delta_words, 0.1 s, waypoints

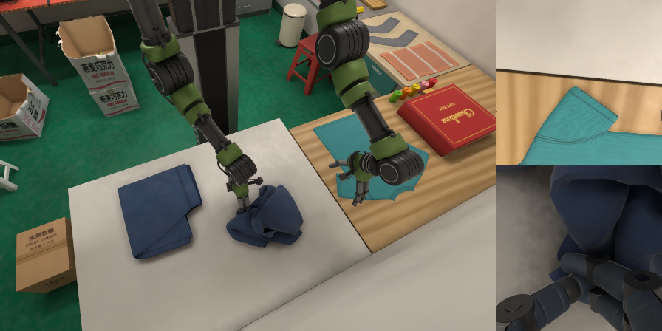R 24 848 297, 15 88 -45, 26 -47 -84, 0, tips 0 7 140, 12 -5 142, -12 -5 143. L 366 701 344, 0 100 0, -43 0 90, 126, tips 0 75 145, 12 -74 147, -12 -74 147. Base. Camera 865, 4 87 50, 100 -5 0

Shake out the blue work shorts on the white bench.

R left 13 down 4 away 23 tipaway 0 open 1t500518487i500486492m500486491 L right 0 tipaway 0 B500500500
